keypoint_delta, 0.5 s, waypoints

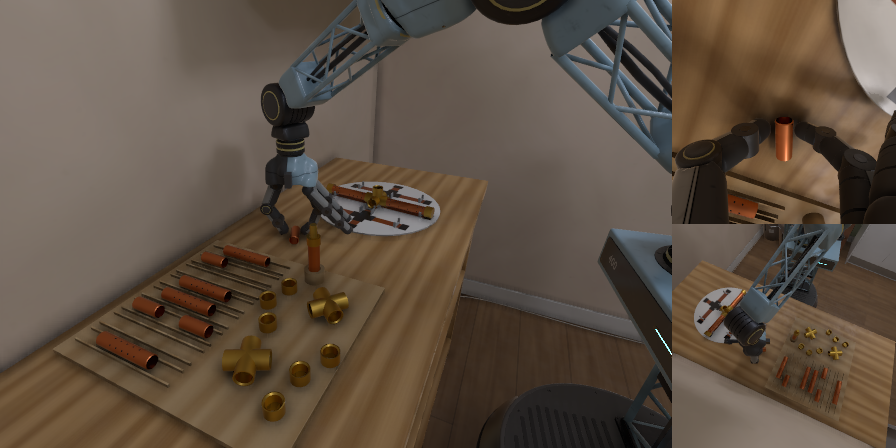R -93 412 766, 0 100 0, 100 0 -3, 27, tips 0 -27 175, 30 120 161, 0 22 177, -30 123 159. Base. Camera 437, 0 47 88, 100 -1 0

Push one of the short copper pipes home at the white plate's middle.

R501501500495499501504499501t500499500i500506496m500504501r500503497 B500500500
